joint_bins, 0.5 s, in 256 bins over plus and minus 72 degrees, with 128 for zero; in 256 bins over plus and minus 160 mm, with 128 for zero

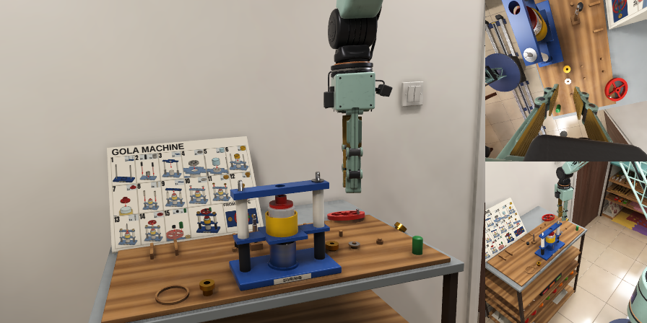R joints 22 42 95 1 44 -79, 788 -302 1064, -1 1 -100, 83 -56 -1, 43. Torso joints 234. Base. Camera 144 267 1270, 90 -41 -18, -42 -90 -6

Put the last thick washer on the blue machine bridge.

129 137 130 128 117 127 62 128 128 128 128
